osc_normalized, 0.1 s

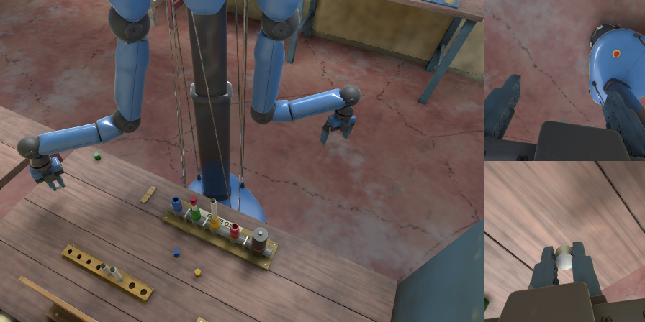R 231 -602 60, 0 0 -100, 48 -88 0, 20. L 105 499 142, 0 0 -100, 26 -97 0, 94. Base. Camera 981 23 1135, -61 7 -79, 7 100 3

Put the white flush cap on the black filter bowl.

[0.074, 0.130, 0.022, 0.000, 0.000, 0.000, 1.00, 0.000, 0.000, 0.000, 0.000, 0.000, 0.000, -1.00, 0.000, 0.000, 0.000]
